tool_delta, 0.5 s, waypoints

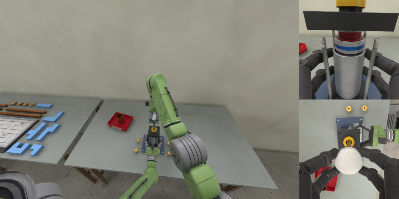R 30 519 441, 0 100 0, -11 0 -99, 32, tips 18 -24 145, 18 24 145, -18 23 145, -18 -23 145. L 31 741 437, 10 8 99, 99 0 -10, 47, tips 19 31 145, 18 -32 146, -18 -32 145, -18 31 145. Base. Camera 842, 0 64 77, 100 0 0

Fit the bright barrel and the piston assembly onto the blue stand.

R500501511500500500485t499529487i502457475m502459477r502542478 L498499499500500500485t500467487i500546478m500546478r500455479 B500500500
